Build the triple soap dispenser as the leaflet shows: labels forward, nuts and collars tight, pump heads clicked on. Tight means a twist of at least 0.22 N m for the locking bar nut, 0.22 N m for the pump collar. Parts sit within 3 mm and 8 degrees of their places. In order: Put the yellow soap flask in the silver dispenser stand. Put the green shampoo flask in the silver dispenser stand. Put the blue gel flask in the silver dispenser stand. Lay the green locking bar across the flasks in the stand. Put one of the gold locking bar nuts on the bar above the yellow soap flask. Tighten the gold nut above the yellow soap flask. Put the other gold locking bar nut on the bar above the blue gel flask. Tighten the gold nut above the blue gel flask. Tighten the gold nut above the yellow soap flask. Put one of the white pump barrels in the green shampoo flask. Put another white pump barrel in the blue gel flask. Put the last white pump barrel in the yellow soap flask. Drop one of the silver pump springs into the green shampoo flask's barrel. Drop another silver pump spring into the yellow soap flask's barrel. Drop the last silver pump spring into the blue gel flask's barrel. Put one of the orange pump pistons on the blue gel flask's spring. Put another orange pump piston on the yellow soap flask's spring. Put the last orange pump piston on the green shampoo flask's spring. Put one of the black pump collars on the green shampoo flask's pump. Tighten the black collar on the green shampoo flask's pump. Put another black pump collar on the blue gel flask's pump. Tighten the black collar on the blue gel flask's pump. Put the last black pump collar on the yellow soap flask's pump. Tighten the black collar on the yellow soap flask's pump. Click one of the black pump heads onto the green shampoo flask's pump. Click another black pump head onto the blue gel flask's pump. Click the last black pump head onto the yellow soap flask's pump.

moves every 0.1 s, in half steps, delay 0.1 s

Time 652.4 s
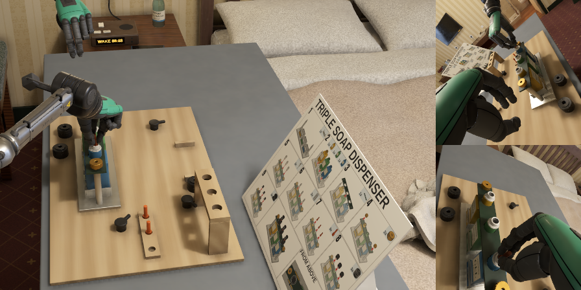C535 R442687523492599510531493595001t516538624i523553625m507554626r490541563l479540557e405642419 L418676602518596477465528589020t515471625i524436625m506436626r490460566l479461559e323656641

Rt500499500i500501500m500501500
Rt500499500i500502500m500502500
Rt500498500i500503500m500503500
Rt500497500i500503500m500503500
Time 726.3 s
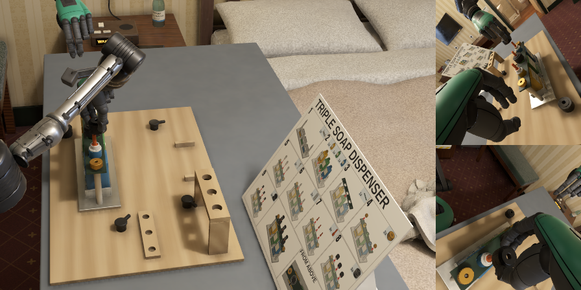C535 R443677523501600500437500577027t515524624i524565625m506567625r490543556l478542551e417649440 L418676602517596477465528589020t515471625i524436625m506436626r490460566l479461559e323656641

hold
hold
hold
R500510500500500504500
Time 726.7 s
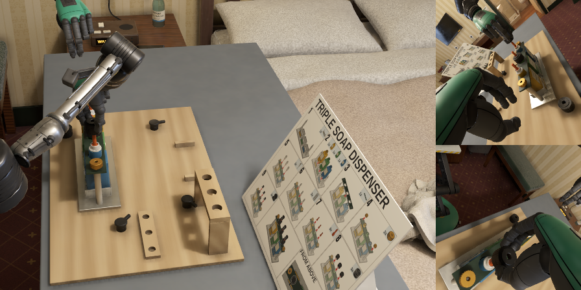C535 R441678523500600500433500574027t515524624i524565625m506567625r490543556l478542551e417650440 L418676602517596477465528589020t515471625i524436625m506436626r490460566l479461559e323656641

R500522500502500505500
R500530500502500505500
R501530498503500504500
R501518498
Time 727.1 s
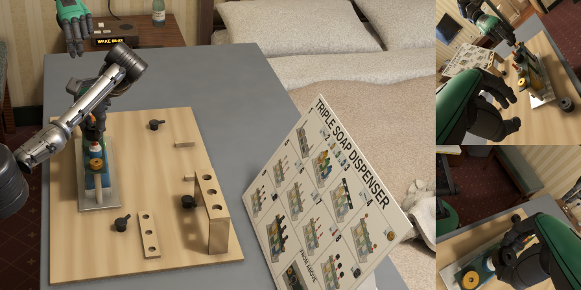C535 R441682523496600501433497574027t515524624i524565625m506567625r490543556l478542551e417653440 L418676602517596477465528589020t515471625i524436625m506436626r490460566l479461559e323656641

hold
hold
R497500501
R498504499
R500508500
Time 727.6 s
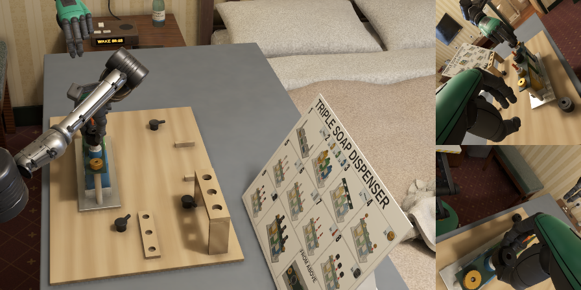C535 R441684523496600501433496574027t515524624i524565625m506567625r490543556l478542551e417654440 L418676602518596477465528589020t515471625i524436625m506436626r490460566l479461559e323656641

R500510500
R500508500e500496500
R498508499
R498508499
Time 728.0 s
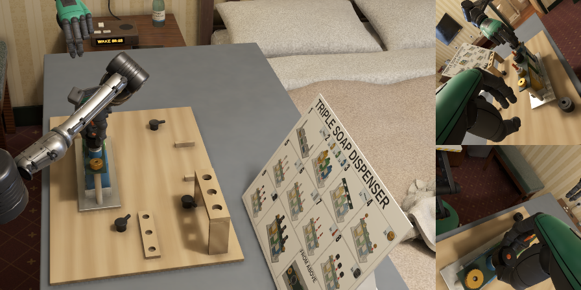C535 R441686523496600501433496574027t515524624i524565625m506567625r490543556l478542551e417654439 L418676602517596477465528589020t515471625i524436625m506436626r490460566l479461559e323656641

R500510500
R500510500
R500510500
R500508500
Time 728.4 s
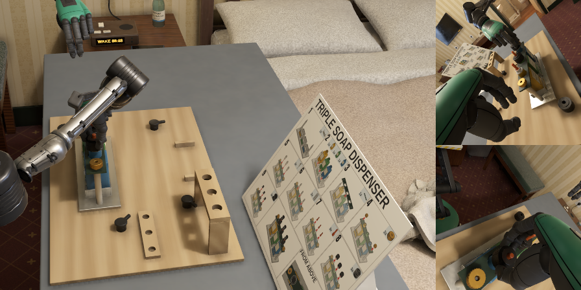C535 R441689523496600501433496574027t515524624i524565625m506567625r490543556l478542551e417655439 L418676602517596477465528589020t515471625i524436625m506436626r490460566l479461559e323656641

R500504500
hold
hold
R498500499500522500500t501514497i499493498m500492497
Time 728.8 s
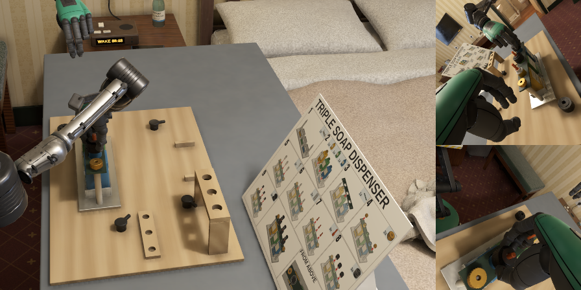C535 R441689523496600501433496574027t515524624i524565625m506567625r490543556l478542551e417656439 L418676602517596477465528589020t515471625i524436625m506436626r490460566l479461559e323656641

R497502501500548500500t501515496m500491497
R498502499500574500500i499493498e472488432
R500502500500592500500
R499502502500602500500
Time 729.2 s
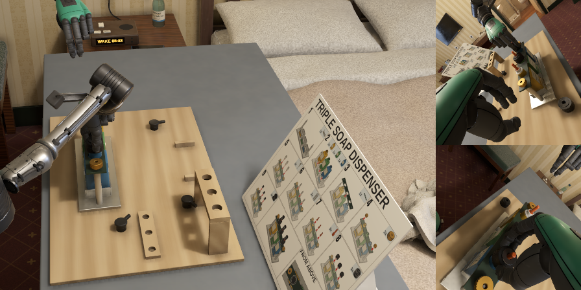C535 R441689523497600502467497595026t514525624i524565625m506567625r490543556l478542551e414655431 L418676602518596477465528589020t515471625i524436625m506436626r490460566l479461559e323656641

R499502502500602500500
R501502503500600500500e473462466
R501502503500596500500
R501502503500596500500
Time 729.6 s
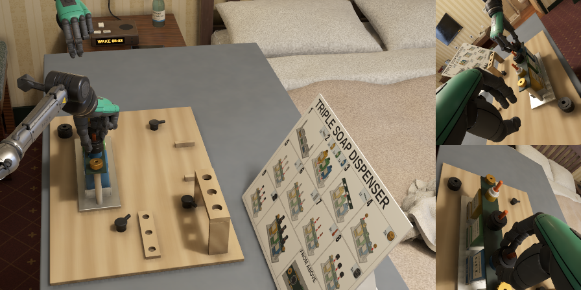C535 R441690524499600503539497592026t514525624i524564625m506567625r490543556l478542551e408648420 L418676602517596477465528589020t515471625i524436625m506436626r490460566l479461559e323656641

R501502503498598499500
R502502501498600499500e515454550
R502502501498602499500t503515497
R502502501498604499500
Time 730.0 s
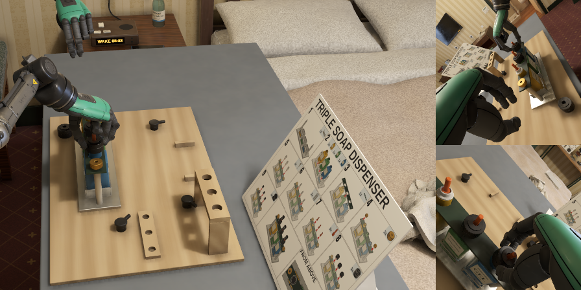C535 R442689524501600504590497544026t514525624i524564625m506567625r490543556l478542551e408640425 L418676602518596477465528589020t515471625i524436625m506436626r490460566l479461559e323657641

R504502502498604499500e526466599
R504502502497604501500
R503502499497604501500e516480605
R501504498495604502500e499462607
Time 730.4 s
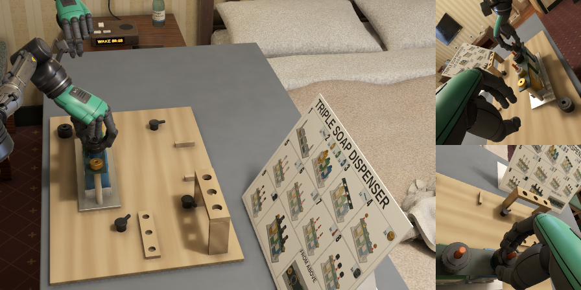C535 R442689524503600502596498471026t514524624i524564625m506567625r490543556l478542551e413633443 L418676602518596477465528589020t515471625i524436625m506436626r490460566l479461559e323656641

R501504498495604502500e479442611
R503502499497604501500t504516496e479460602
R501502498497604501500e484484588
R501502498499604502500e483492581
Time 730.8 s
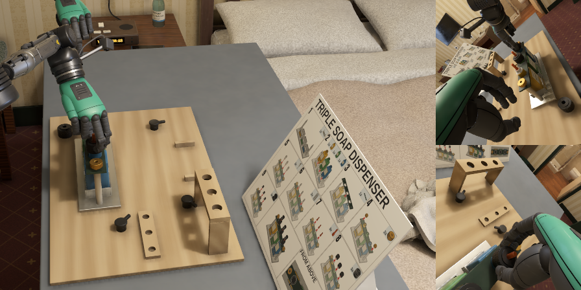C535 R443690524503600499549497413026t514524624i524564625m506567625r490543556l478542551e411625464 L418676602518596477465528589020t515471625i524436625m506436626r490460566l479461559e323656641

R501502498499602502500e488504566
R501502498499590502500
R501502498499572502500e500516531
R501502498499544502500
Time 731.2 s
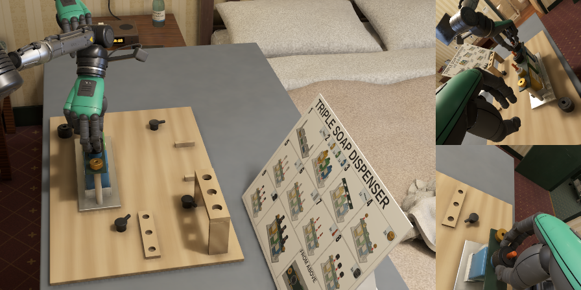C535 R443690523501600497483497402026t515524624i524564625m506567625r490543556l478542551e409626477 L418676602518596477465528589020t515471625i524436625m506436626r490460566l479461559e323656641

hold
hold
R500500500500500500500
hold
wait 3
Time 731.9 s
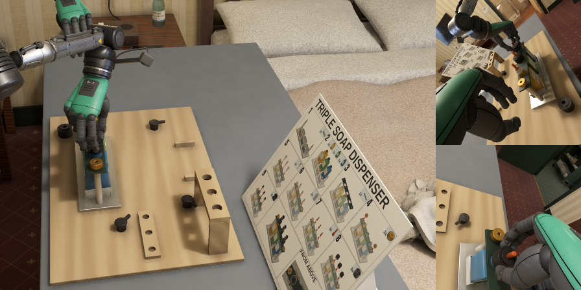C535 R443690523501600496470497405026t515524624i524564625m506567625r490543556l478542551e408626479 L418676602518596477465528589020t515471625i524436625m506436626r490460566l479461559e323656641

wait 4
Rt502509498i499496499m500495498
Rt500502500i500499500m500499500
Rt500499500i500501500m500501500
Rt500499500i500502500m500501500
Rt500498500i500502500m500502500
Rt500498500i500503500m500503500
Rt501495500i500506500m500505500r500498502l500499502
Rt501498500i500506500r500497504l500499503
Rr500498507l501498506
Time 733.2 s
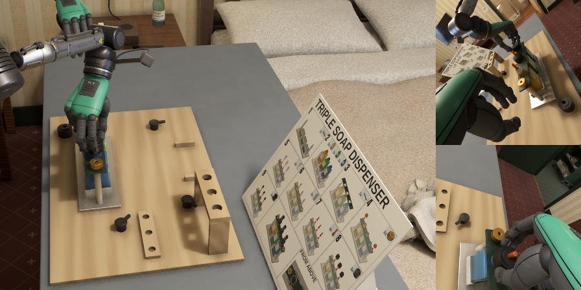C535 R443690523500600496470496405035t514520624i524569625m506572626r490543556l478542551e409626480 L418676602517596477465528589020t515471625i524436625m506436626r490460566l479461559e323656641

Rl500499504
R500498500500492500500r500500504l500500503
R497496501502470501500r500500502l500500502
R496494503502444501500r500500502
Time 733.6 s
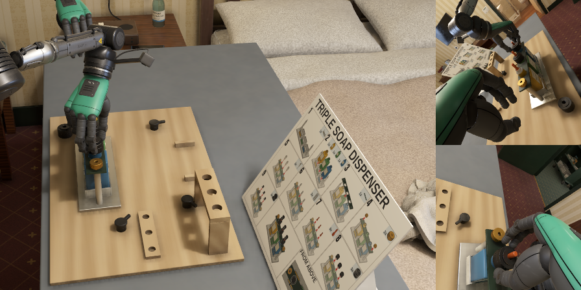C535 R443690523500600496472496404039t515519624i524573625m506574626r490540563l478540557e408626480 L418676602517596477465528589020t515471625i524436625m506436626r490460566l479461559e323656641

R496494503502420501500r500500502e487466469
R496496503502404501500l501500501
R495496502502398501500
R496498500502396501500e488470431
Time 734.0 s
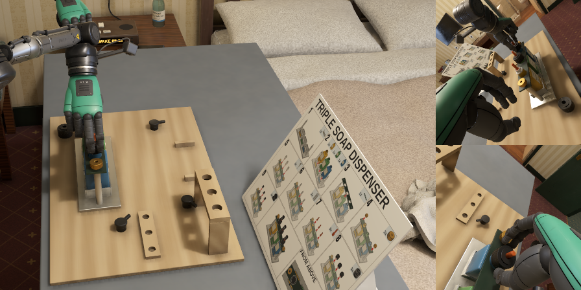C535 R442689524501600498526498403039t515519624i524573625m506574626r490540566l478540558e406620473 L418676602517596477465528589020t515471625i524436625m506436626r490460566l479461559e323656641

R498498499502396501500l500499501
R498498499501398503500e493488413
R497498501501398503500
R498500499502396501500e493512400
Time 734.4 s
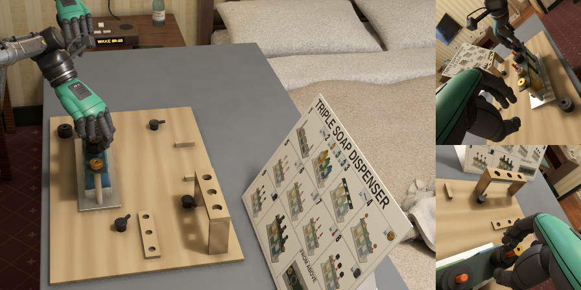C535 R442689524500600500586500448039t515519624i524573625m506574626r490540566l479539559e405616457 L418676602518596477465528589020t515471625i524436625m506436626r490460566l479461559e323656641

R498502499502396501500
R499500497502398501500
R499500497502398501500e492546406
R500500496502400501500
